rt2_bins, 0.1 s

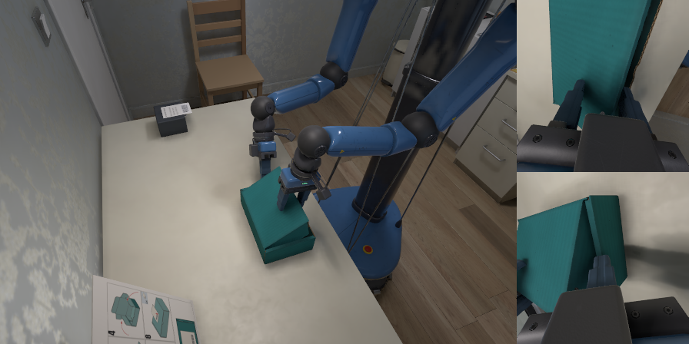R 536 -123 81, 33 47 -81, -29 -77 -57, 0. L 571 22 129, 15 -6 -99, -92 36 -17, 51. Base. Camera 989 362 825, -45 -51 -73, -76 65 1

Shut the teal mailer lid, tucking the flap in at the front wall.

0 128 128 128 128 128 128 255 128 128 128 128 128 128 118 128 128 128
